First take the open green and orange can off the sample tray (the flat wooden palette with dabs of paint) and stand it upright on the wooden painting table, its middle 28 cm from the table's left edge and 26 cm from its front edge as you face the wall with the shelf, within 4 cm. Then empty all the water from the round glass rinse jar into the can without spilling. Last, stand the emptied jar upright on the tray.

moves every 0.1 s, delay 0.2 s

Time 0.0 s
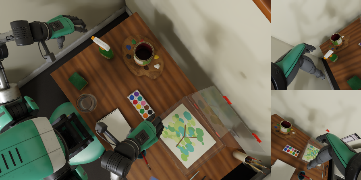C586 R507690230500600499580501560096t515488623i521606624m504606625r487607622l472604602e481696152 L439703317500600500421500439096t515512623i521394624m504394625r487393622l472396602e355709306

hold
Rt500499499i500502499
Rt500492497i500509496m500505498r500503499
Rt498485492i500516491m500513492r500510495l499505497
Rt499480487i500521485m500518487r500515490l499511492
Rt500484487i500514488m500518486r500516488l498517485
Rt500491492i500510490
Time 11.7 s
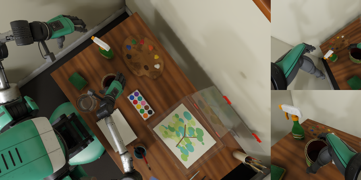C586 R468776279467588533571500571096t515479618i521615618m504616620r488616616l472613596e497729165 L439703317500600500421500439096t515512623i521394624m504394625r487393622l472396602e355709306

R502494497t501493496
R505486494t500495497m500505497l500504496
R508477491t498495496i500504497m500503497r500504497l500503496
R508471485501499501500t499496497m500502497
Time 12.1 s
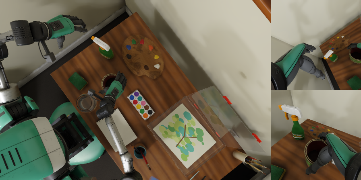C586 R468774278467588533571500571096t516474615i521620615m504622616r487622612l471618592e497729164 L439703317500600500421500439096t515512623i521394624m504394625r487393622l472396602e355709306

R507469478502497503500e500493471
R502474469503495505500e500498461
R496482461505492508500e499507453
R490489454507490510500
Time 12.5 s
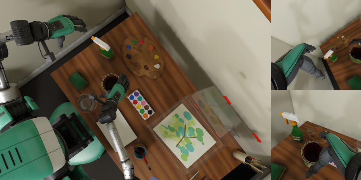C586 R471762270463586534569501573096t515469612i521623613m504624613r487625610l471620588e497726153 L439703317500600500421500439096t515512623i521394624m504394625r487393622l472396602e355709306

R486495449508488512500
R482499453508488513500
R478504462508487514500
R472510476508487514500
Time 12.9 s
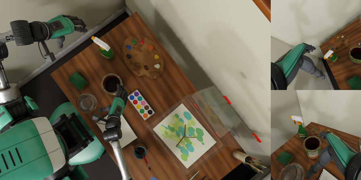C586 R467759253448577536559502581096t515469612i521623613m504624613r487625610l471620588e495734130 L439703317500600500421500439096t515512623i521394624m504394625r487393622l472396602e355709306

R467517491508487514500
R464520503508487513500
R465521509507489512500
R472517509505492509500
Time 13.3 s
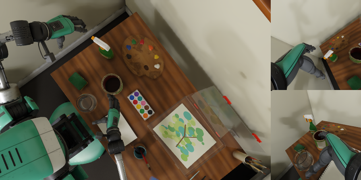C586 R455762245429562533543502590096t515469612i521623613m504624613r487625610l471620588e493743124 L438703317500600500421500439096t515512623i521394624m504394625r487393622l472396602e355709306

R480512507504494506500e505508512
R489506504502497503500
R496502502501499502500
R499500500
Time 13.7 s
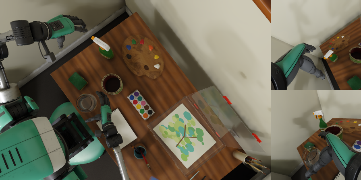C586 R444768248419551528533500594096t515469612i521623613m504624613r487625610l471620588e495746128 L439703317500600500421500439096t515512623i521394624m504394625r487393622l472396602e355709306

hold
hold
hold
hold
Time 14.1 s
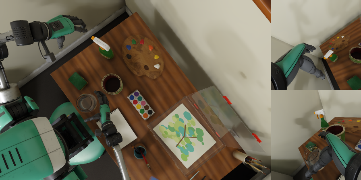C586 R443768248418550528533500595096t515469612i521623613m504624613r487625610l471620588e495747129 L439703317500600500421500439096t515512623i521394624m504394625r487393622l472396602e355709306

hold
R500500500
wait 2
R498503500t500501501i500499500m500501500r500497502l500500501
R495508501t500507504i500496502m500499501r500494504l501496505
R491515502t500502502i500498502r500498502l500502499
R489520504t500504502i500497503m500495504r500496503l501498502
R488524504i500497503r500496503l501495505
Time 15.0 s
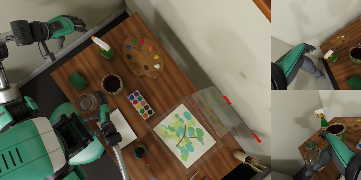C586 R441773248418550528532500595096t515473615i521621614m504623614r487621613l471619590e495748130 L439703317500600500421500439096t515512623i521394624m504394625r487393622l472396602e355709306

R487526504t500502501i500495504m500495504r500495504
R487526504t500502502i500494504m500495504r500496503l500495504
R487524504t500502502m500495504l500497502
R490518503t500503502m500497502e503500510
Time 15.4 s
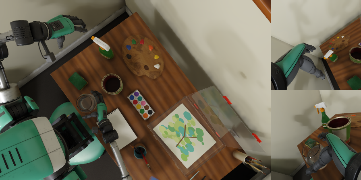C586 R437782250418550528532500595096t515475616i521616618m504618619r488616617l472613596e496750134 L439703317500600500421500439096t515512623i521394624m504394625r487393622l472396602e355709306

R494511502t500503501
R498504501t500504501i500497501m500498500
Rt500499499i501500500m500499500
Rt501500500i500501500
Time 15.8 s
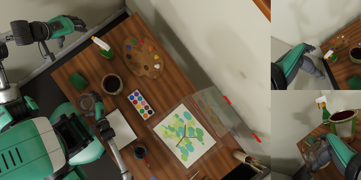C586 R434787251418550528533500595096t515480618i521612620m504614621r488615617l472612597e497750137 L439703317500600500421500439096t515512623i521394624m504394625r487393622l472396602e355709306

Rt500501501i500499501m500498502r500496502l500496503
Rt500504502i500495503m500496503r500494503l500494505
Rt500503502i500494503m500495503
Rt500504503i500494503m500494503r500495502l500496503
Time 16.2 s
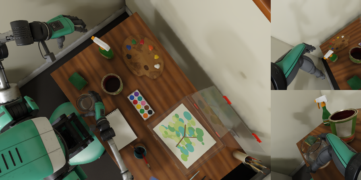C586 R434787251418550528533500595096t515481619i521611621m504612623r488611619l472608599e497750137 L439703317500600500421500439096t515512623i521394624m504394625r487393622l472396602e355709306

Rt500504502i500495502m500499500r500496502l500495503
Rt500505503i500501500r500496501
R499500499t500506502i500501499r500501500
hold
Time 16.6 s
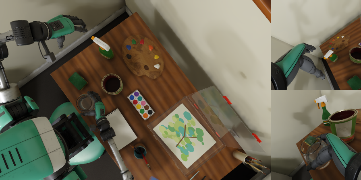C586 R434787251418550528533500594096t515487622i521608623m504609624r488607621l472602603e497750137 L439703317500600500421500439096t515512623i521394624m504394625r487393622l472396602e355709306

Rt500506502i500495502m500498501r500497501
Rt500523504i499487504m500493501r500497501
Rt501539503i499478505m500488502r500495501
Rt501545501i499476505m500487501r500495501
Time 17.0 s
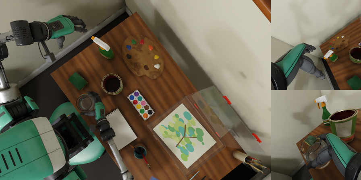C586 R434787251418550528533500595096t515489623i521607624m504609624r488607621l472602604e497750137 L439703317500600500421500439096t515512623i521394624m504394625r487393622l472396602e355709306

Rt501547502i499474505m500484503r500493502
Rt501548501r500492502l500497501
Rm500484502
Rm500485502r501494501
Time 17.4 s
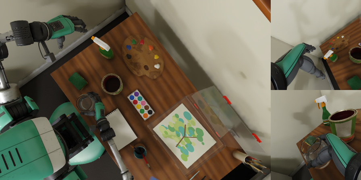C586 R434787251418550529533500594096t515490623i521605624m504607625r487606622l472601604e497750137 L439703317500600500421500439096t515512623i521394624m504394625r487393622l472396602e355709306

hold
hold
R500498501
R500495501
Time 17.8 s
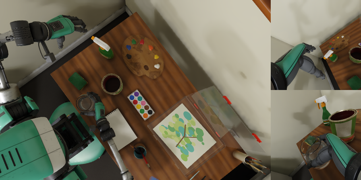C586 R434787250418550528533500595096t516489623i521605624m504607625r488606622l472599605e497750137 L439703317500600500421500439096t515512623i521394624m504394625r487393622l472396602e355709306

R500487501499500500500
R501478501499500500500
R503468500497502501500
R507461499494503502500
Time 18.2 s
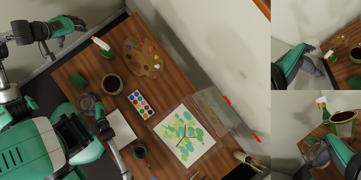C586 R434783251418550528533501595096t513490623i521605624m503607625r487606621l472599605e497749137 L439703317500600500421500439096t515512623i521394624m504394625r487393622l472396602e355709306

R511456499490504503500
R514456501488506504500t505549501i499475504m501486501r501492502
R518459504486507504500e500476504
R523462506485507504500e500476509
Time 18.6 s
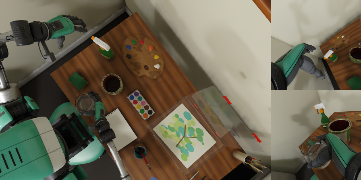C586 R438767251418551526538514591096t513490623i521604625m503607625r487606621l472599605e497741135 L439703317500600500420500439096t515512623i521394624m504394625r487393622l472396602e355709306

R529467510484507505500e501480514
R532472513483507505500e501481520
R534476515483507505500
R534478515484507504500
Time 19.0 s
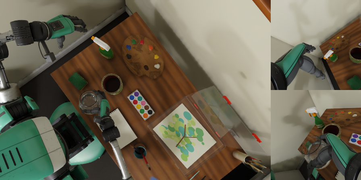C586 R449755255417551523545536582096t514491624i521604624m503608625r487607621l472599605e497733141 L439703317500600500420500439096t515512623i521394624m504394625r487393622l472396602e355709306

R530482513486507504500
R524484511489506503500t505548501m501485501
R516489508492504502500
R510492505495502501500
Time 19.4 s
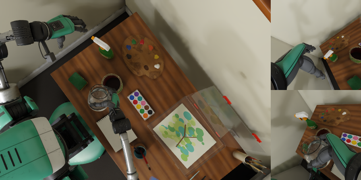C586 R462747261416551520550555567096t514491624i521605624m503608625r487607621l472599605e497728150 L439703317500600500421500439096t515512623i521394624m504394625r487393622l472396602e355709306

hold
R501498500
hold
hold
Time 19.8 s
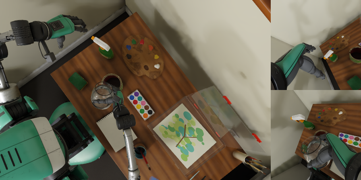C586 R463746262416551519550557565096t515491624i521605624m503608625r487607621l472599605e497726152 L439703317500600500421500439096t515512623i521394624m504394625r487393622l472396602e355709306

R500500499497501501500
R500502499494501503500
R500506499490500505500
R500508500486500507500
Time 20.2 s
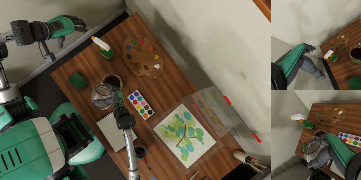C586 R464747262416551518550560562096t515491624i521605624m503608625r487607621l472599605e497726153 L439703317500600500421500439096t515512623i521394624m504394625r487393622l472396602e355709306

R500510500484500507500e498494518
R500508500484500507500e498496520
R500506500486499505500e498499516
R500503500489500505500e498498515
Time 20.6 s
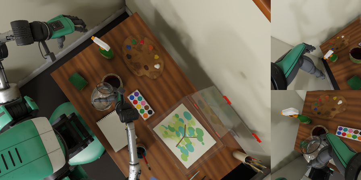C586 R463751261411545509543576548096t515491624i521605624m503609625r487607621l472599605e496725160 L439703317500600500421500439096t515512623i521394624m504394625r487393622l472396602e355709306

R500501500491500504500
R500501500492500503500
R500501500493500503500
R500501500495501502500
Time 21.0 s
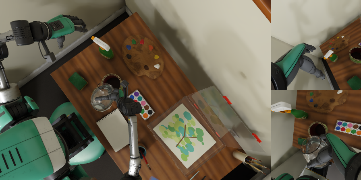C586 R464752261409541502539584538096t516492624i521606624m504609624r487607621l472599605e495725166 L439703317500600500421500439096t515512623i521394624m504394625r487393622l472396602e355709306

R499499500496501502500t501547501i499474505m500484502
R499498500497501502500i499473505r501494501
R499498500497502502500
R499498500497502501500
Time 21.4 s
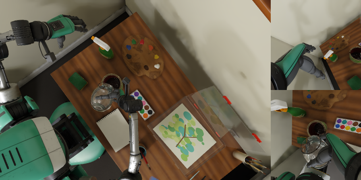C586 R463753262408538501537587532096t515492624i521607624m503609625r487608621l472599605e495725168 L439703317500600500421500439096t515512623i521394624m504394625r487393622l472396602e355709306

R499498501497502501500
R499498501497501501500m501483502r501494502
R499498500497501502500
R499498500497501502500
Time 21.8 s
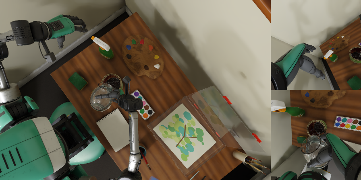C586 R463753262407537502536589528096t515492624i521607624m503609625r487608621l472599605e495724169 L439703317500600500421500439096t515512623i521394624m504394625r487393622l472396602e355709306

R499498500497502501500
R499498500497502501500
R499498500497501501500
R499498500497501502500
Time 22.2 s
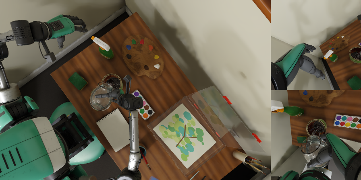C586 R463752262407536503535591524096t515492624i521607624m504609625r487608621l472599605e494724170 L439703317500600500421500439096t515512623i521394624m504394625r487393622l472396602e355709306

R499498500497501502500
R500498500497502502500
R499499500
R499499500497502501500
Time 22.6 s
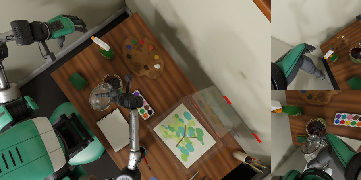C586 R463752263406534503534592519096t515492624i521607624m504609625r487608621l472599605e494724171 L439703317500600500421500439096t515512623i521394624m504394625r487393622l472396602e355709306

R499498500497502502500
R499498501497502502500
R499498501497501502500
R500498501496501502500
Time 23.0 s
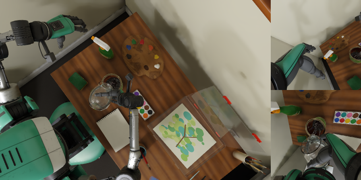C586 R462752263405532505532593516096t515492624i521607624m504609625r487608621l472599605e494724172 L439703317500600500421500439096t515512623i521394624m504394625r487393622l472396602e355709306

R500498501496502502500
R499499501497502502500
R499499500497502502500
R500498500497502502500
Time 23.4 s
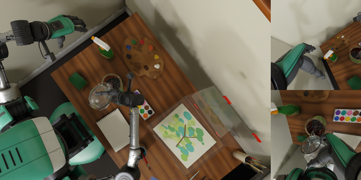C586 R462752264405530505530595510096t515492624i521607624m504609625r487608621l472599605e494724173 L439703317500600500421500439096t515512623i521394624m504394625r487393622l472396602e355709306

R500498501496502502500
R499498501496501502500
R499499501497502502500
R499499501497502502500
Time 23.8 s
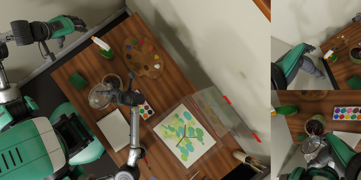C586 R462752264404528506528596505096t515492624i521607624m504609625r487608621l472599605e493725175 L439703317500600500421500439096t515512623i521394624m504394625r487393622l472396602e355709306

R500499500497502503500
R499498500496502503500
R500498501496502502500
R499498501497501502500
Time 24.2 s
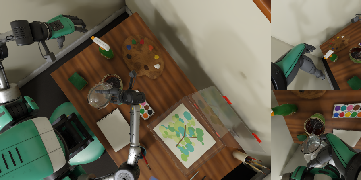C586 R462752265403524508524597500096t515492624i521607624m504609625r487608621l472599605e493725176 L439703317500600500421500439096t515512623i521394624m504394625r487393622l472396602e355709306

R499498501497502502500
R499498501497502503500
R500498501496502503500
R500498501496502503500
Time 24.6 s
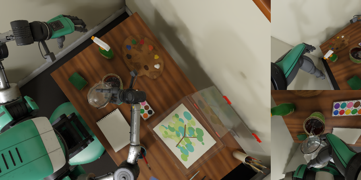C586 R462752265403523509522597496096t515492624i521607624m504609625r487608621l472599605e493725177 L439703317500600500421500439096t515512623i521394624m504394625r487393622l472396602e355709306

R500498502496502503500
R500498502496502503500
R500499502496502503500
R500499501496503503500
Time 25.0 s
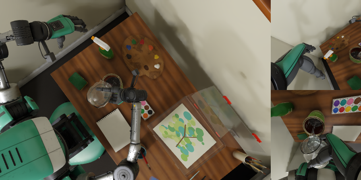C586 R462751266402519511518598490096t515492624i521607624m504609625r487608621l472599605e492726179 L439703317500600500421500439096t515512623i521394624m504394625r487393622l472396602e355709306

R500499501496503503500
R500498501496502503500
R500498501496502503500
R500498502497502503500
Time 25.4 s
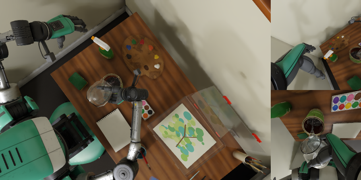C586 R462751267402516513514598484096t515492624i521607624m504609625r487608621l472599605e492727180 L439703317500600500421500439096t515512623i521394624m504394625r487393622l472396602e355709306

R500499502497503503500
R500498502496503504500
R500498501495503504500e498498504
R501498502495502504500
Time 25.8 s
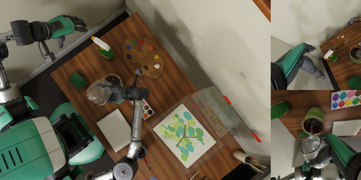C586 R463751268402513516509597479096t515492624i521607624m504609625r487608621l472599605e491727182 L439703317500600500421500439096t515512623i521394624m504394625r487393622l472396602e355709306

R501498502495503505500
R501498503495503505500
R501498503495504505500
R501497503495504505500
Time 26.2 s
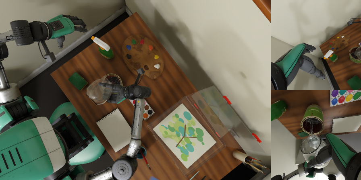C586 R463750269402508520502596472096t515492624i521607624m504609625r487608621l472599605e491728184 L439703317500600500421500439096t515512623i521394624m504394625r487393622l472396602e355709306

R502498502495504506500
R502498502495503506500
R502498503494504507500
R502497504493505508500
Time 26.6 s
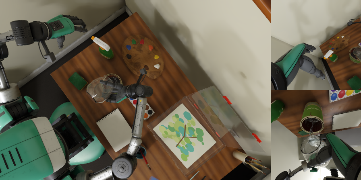C586 R464750271403502525492593464096t516492624i521607624m504609625r487608621l472599605e490729185 L439703317500600500421500439096t515512623i521394624m504394625r487393622l472396602e355709306

R503498504492506509500
R504498504492507511500
R505498505491507512500
R505497505492507511500
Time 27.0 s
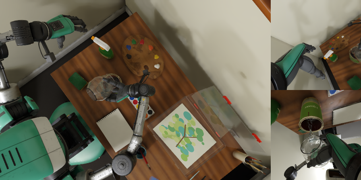C586 R465749273406494532479588456096t516492624i521607624m504609625r487608621l472599605e490732187 L439703317500600500421500439096t515512623i521394624m504394625r487393622l472396602e355709306

R503498504493505509500
R502498502496504506500
R500499500498502503500
hold
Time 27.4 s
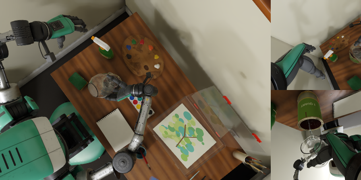C586 R467748275410486540465580450096t516492624i521607624m504609625r487608621l472599605e490736188 L439703317500600500421500439096t515512623i521394624m504394625r487393622l472396602e355709306

hold
hold
hold
R499498499501499499500
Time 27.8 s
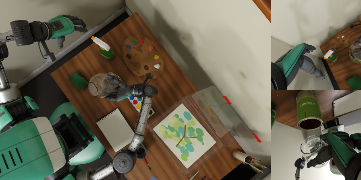C586 R467748275410485541464579450096t516492624i521607624m504609625r487608621l472599605e490736188 L439703317500600500421500439096t515512623i521394624m504394625r487393622l472396602e355709306

R499497498503498497500
R497495497505496494500
R496494496507494491500
R494493495509492488500
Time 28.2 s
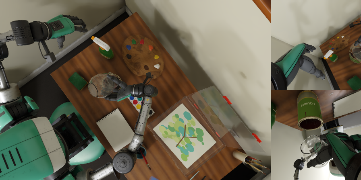C586 R467747274408488537471583453096t516492624i521607624m504609625r487608621l472599605e490735188 L439703317500600500421500439096t515512623i521394624m504394625r487393622l472396602e355709306

R494492494511492487500e499484496
R495492494511492486500e498481494
R497492495511493486500
R500493500511495485500
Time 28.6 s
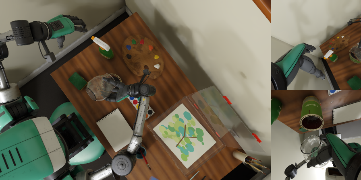C586 R465745272404499527489592463096t516492624i521607624m504609625r487608621l472599605e489729187 L439703317500600500421500439096t515512623i521394624m504394625r487393622l472396602e355709306

R503495505511497485500
R507496510511499484500
R510497514511502484500
R512498516512503484500
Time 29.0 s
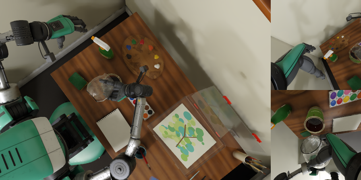C586 R466744274404518523513597480096t516492624i521607624m504609625r487608621l472599605e488723186 L439703317500600500421500439096t515512623i521394624m504394625r487393622l472396602e355709306

R512499516512503484500
R512499516511503484500
R512498516511504484500
R512498516511504484500
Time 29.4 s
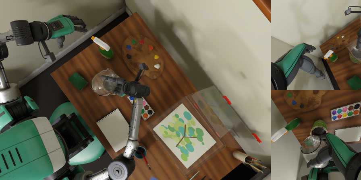C586 R471745280410532530532595494096t516492624i521607624m504609625r487608621l472599605e487720185 L439703317500600500421500439096t515512623i521394624m504394625r487393622l472396602e355709306

R512498515511504484500e498489493
R511499515511503484500e498490494
R511500516512503483500e499492492
R511500516512503483500e499492493
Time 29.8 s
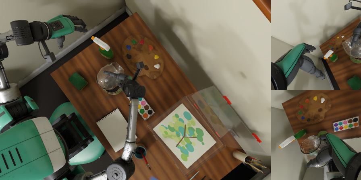C586 R476745287421546540552585506096t516492624i521607624m504609625r487608621l472599605e487716183 L439703317500600500421500439096t515512623i521394624m504394625r487393622l472396602e355709306

R512499515512504484500
R511498515511504484500
R511500515511504484500
R511500516511503484500
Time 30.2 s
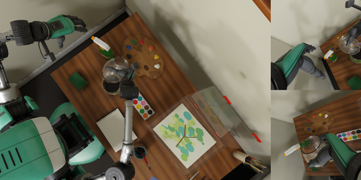C586 R481746294434555552570569517096t516492624i521607624m504609625r487608621l472599605e486713180 L439703317500600500421500439096t515512623i521394624m504394625r487393622l472396602e355709306

R512501516512503484500
R512502516512503484500
R512504515511504484500
R516510515510504485500
